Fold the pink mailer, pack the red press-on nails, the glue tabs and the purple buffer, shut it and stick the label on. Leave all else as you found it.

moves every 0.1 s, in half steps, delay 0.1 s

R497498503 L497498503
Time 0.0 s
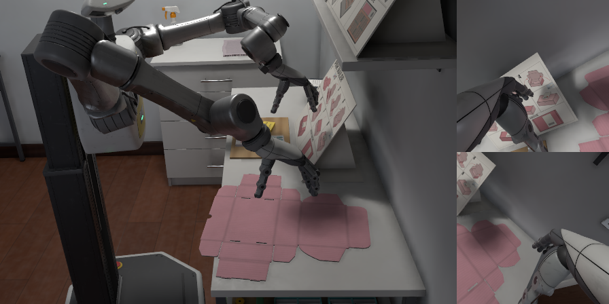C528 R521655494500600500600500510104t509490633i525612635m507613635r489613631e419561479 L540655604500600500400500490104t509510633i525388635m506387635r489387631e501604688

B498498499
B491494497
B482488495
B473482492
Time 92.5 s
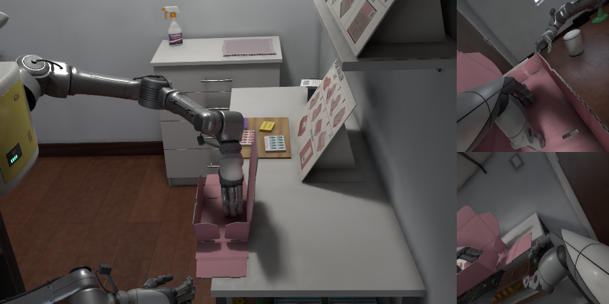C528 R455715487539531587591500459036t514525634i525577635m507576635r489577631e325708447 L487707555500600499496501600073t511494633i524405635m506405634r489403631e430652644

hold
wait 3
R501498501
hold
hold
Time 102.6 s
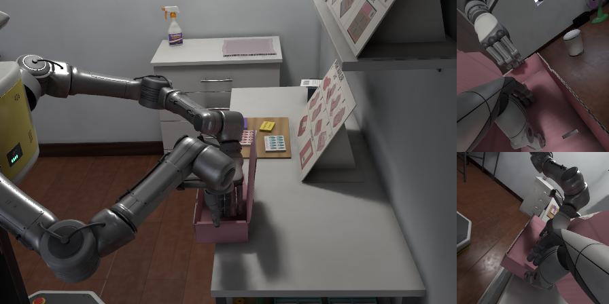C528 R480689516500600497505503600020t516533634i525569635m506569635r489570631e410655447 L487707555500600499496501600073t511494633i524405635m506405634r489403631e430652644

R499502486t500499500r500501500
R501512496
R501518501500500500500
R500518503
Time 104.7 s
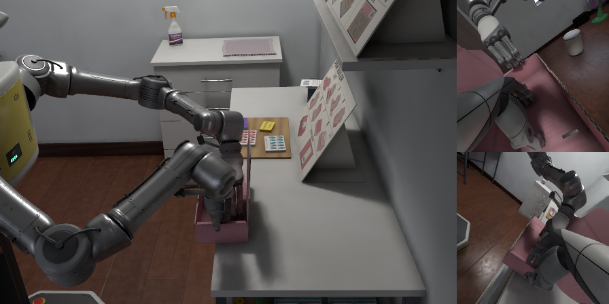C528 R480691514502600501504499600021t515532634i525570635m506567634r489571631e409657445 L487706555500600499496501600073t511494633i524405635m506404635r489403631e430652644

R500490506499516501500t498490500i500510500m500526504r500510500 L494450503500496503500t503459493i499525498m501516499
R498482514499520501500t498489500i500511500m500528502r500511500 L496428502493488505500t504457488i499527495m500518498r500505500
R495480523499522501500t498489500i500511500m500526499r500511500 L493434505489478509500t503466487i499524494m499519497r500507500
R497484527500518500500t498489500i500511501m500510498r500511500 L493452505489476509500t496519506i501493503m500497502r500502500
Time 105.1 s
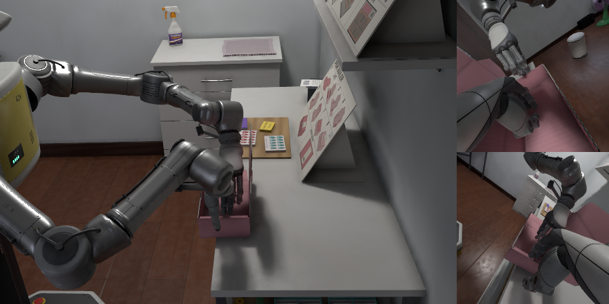C528 R481688515500600500516500599052t514520634i525582635m506595638r489583631e408656444 L487697556497600497490503599006t519451626i523434632m507423633r489414631e430649647

Rt498489500i500511500m500499498r500511500 Lt495526510i501490504m500494502r500503500
Rt499491500i500509500m500494499r500509500 L499496501497496503500i501491503m500496502r500505500
Rm500495499 Lt499504501i500501500m500501500
Lt500501500i501500500m500505500r500507500
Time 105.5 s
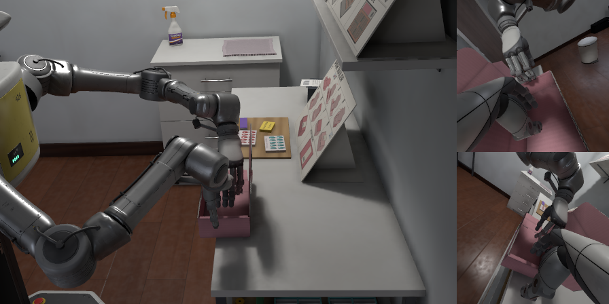C528 R481687518500600500522500598073t511507634i525595635m506598636r489596631e408656444 L487693556494600492481506598031t515472634i525427635m506422635r489420631e429648650

L497498500t500501500i500499500
R498498514500508500500 L496490504496494502500i500499500
R500498533500520500500 L495480509493484505500
R499500543500524500500 L495474512489476506500
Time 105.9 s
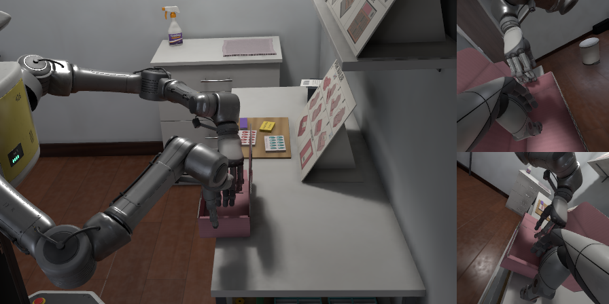C528 R481687521500600500528500596074t511506634i525596635m506596635r489597631e408656445 L486691556493599490476508597030t515472634i525426635m506426635r489426631e428648652

R500500541500522500500 L495472512488476508500
R502500537501522499500 L494476519486474509500
R501500534501522499500 L493480529486470512500
R500504533501520499500 L490486537484466512500
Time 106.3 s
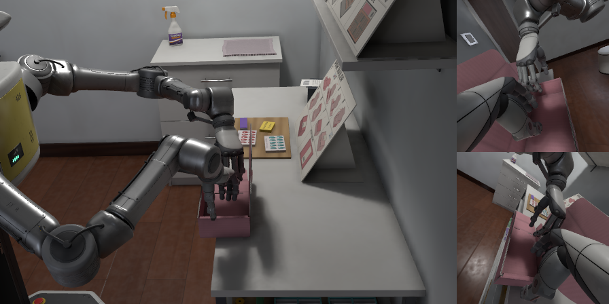C528 R481687528500600501541499591074t511506634i525596635m506596635r489597631e409658447 L485686559490598480460514590030t515472634i525426635m506426635r489426631e425649657

R500508533500520500500 L489492539484466512500
R500518527500518500500 L489498542482466514500
R499526518499514499500 L489500542484466515500
R498534509500510497500 L489500542485466513500
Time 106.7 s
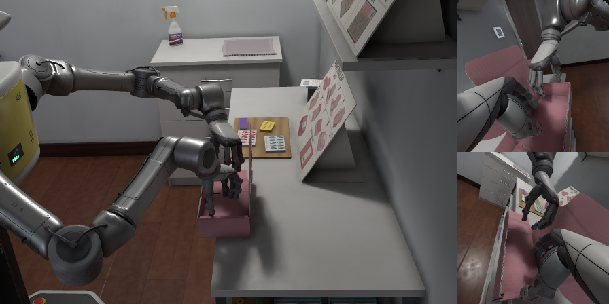C528 R482690534500600500554500584075t511505634i525596635m506596635r489597631e410662452 L483685568488593464435520573030t515472634i525426635m506426635r489426631e415653671

R497540500 L489498539484466512500
R498554496 L492500539484466512500
R504564496503498500500t501509500 L496506540485466513500
R507574495t502514501 L499508540484466515500
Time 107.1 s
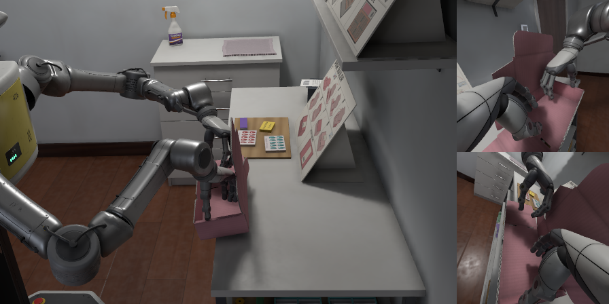C528 R480693535500600497557502582088t509492633i525596635m506596635r489597631e410664453 L480683575491587453419521555030t515472634i525426635m506426635r489426631e408657677

R506578497t501516503i500496500m500498500 L500510538484466515500
R504584498t502536504i499486500m500493500 L502514540485466513500
R506504497501500501500t503554501i499477498m500488499 L507504495500502500500r499501500
R507502493501500501500t505564499i499478497m500489498
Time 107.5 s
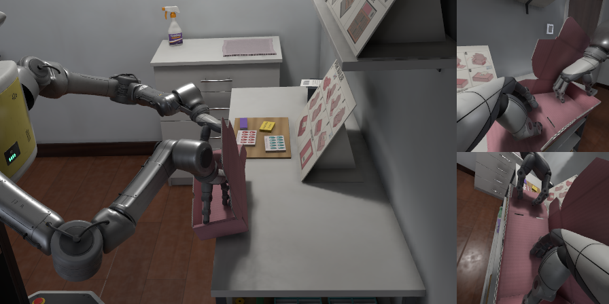C528 R481696535499600490558509581089t508484631i524587635m506591635r490595631e411664455 L479684583496581441407519533030t515472634i525427635m506426635r489425631e398664682

Rt505559494i499487498m500493499
Rt504545489 L496498499
Rt503540488
Rt502536489i500501500
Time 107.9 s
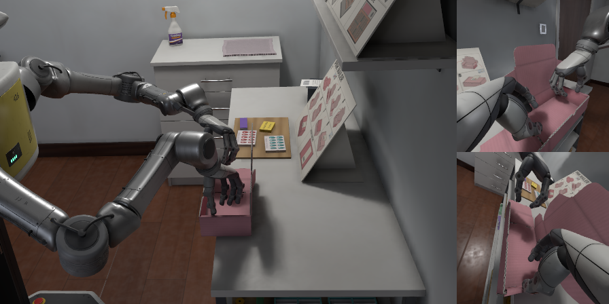C528 R482695534497599489558511581014t518545628i523569633m506582634r489597631e413662456 L481684579493583445411520541030t515472634i525427635m506426635r488426631e401662681

Rt495474506i502513502m500500501r500486500
Rt493464509i502516502m500504501r500490500
Rt494465507i501517502m500507501r500496500
Rt497480501i500513501m500510501r500507500
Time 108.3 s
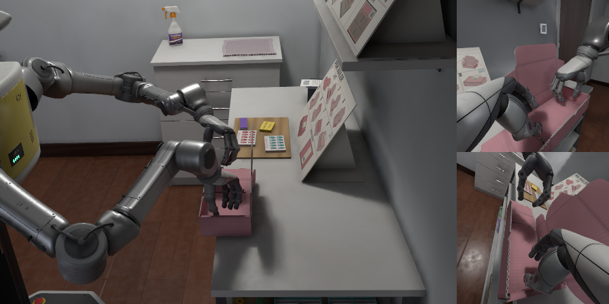C528 R482696535499600492557507582050t513519634i525585635m506586635r489587631e411664455 L481684580493583445411520541030t515472634i525427635m506426635r488426631e401661682

R499500499t498486500i500511500m500510500r500510500
Rm500507500
hold
hold
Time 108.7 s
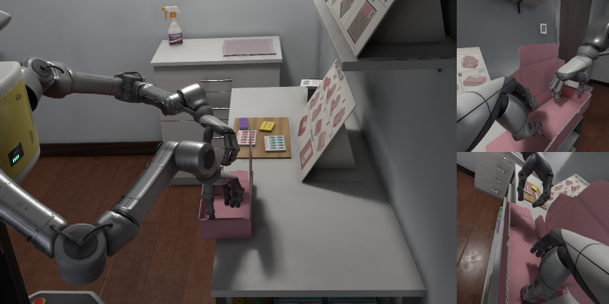C528 R482696535499600493557507582073t511506634i525595635m506595635r489596632e411664455 L481684580493583445411520541030t515472634i525427635m506426635r488426631e401661682

hold
hold
Rt500501500 L500500503500498500500
R500498503504498498500t500501500 L504504522496486504500
R503496508511498497500 L509510546489476509500
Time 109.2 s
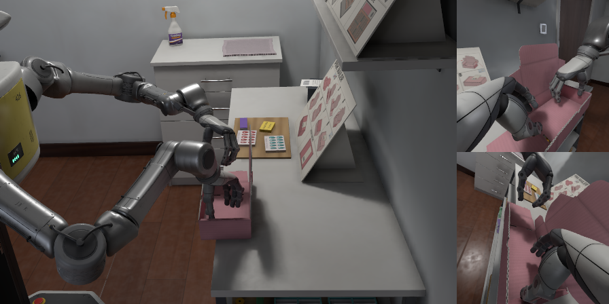C528 R482696535499600493557506582074t511506634i525596635m506596635r489597632e411664455 L481684580493583444410520540030t515472634i525427635m506426635r488426631e399662682

R503496511514498497500 L511514559486470512500
R503496511511496497500t500499500 L514516562485468513500
R505496513511496497500 L522516556484466512500
R505496510511498497500 L532516545485466511500
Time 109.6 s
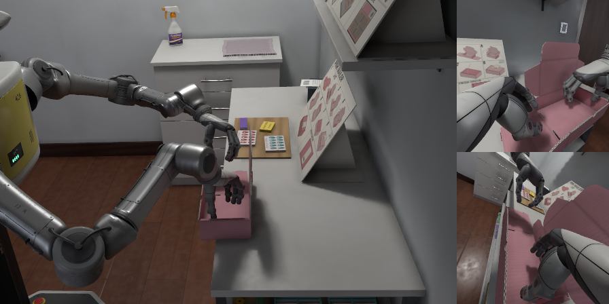C528 R483695538501600501555498583074t511506634i525596635m506596635r489597632e410666455 L484687592500576435403514517030t515472634i525427635m506426635r488426631e391668686

R502498507508498497500 L544514526486468512500
R499498501 L553514510486468512500
L558514499486466512500
L561514493488466510500
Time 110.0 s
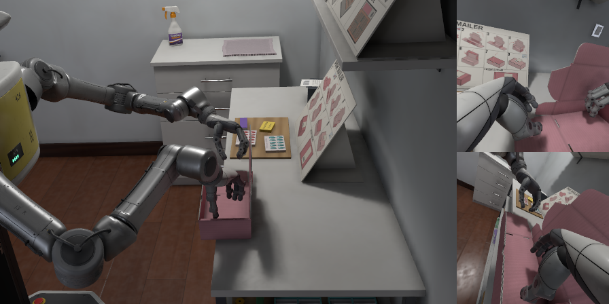C528 R484695539502600506554494584074t511506634i525596635m506596635r489597632e409667455 L493690597508570429400507496030t515472634i525427635m506426635r488426631e391674682

L570512488490474508500
L580516484493484505500
L579524470
L565532456
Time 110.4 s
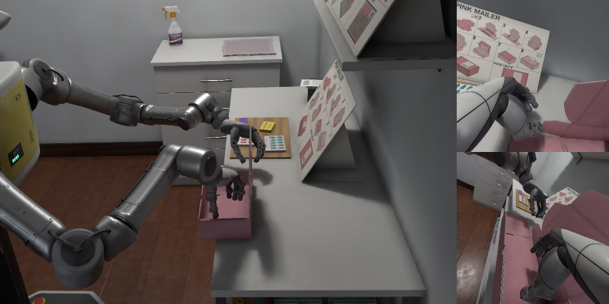C528 R484695539502600506554494584074t511506634i525596635m506596635r489597632e409667455 L508693596516565425402500478030t515472634i525427635m506426635r488426631e398680670

L536532449
L509526451
L496516469
hold
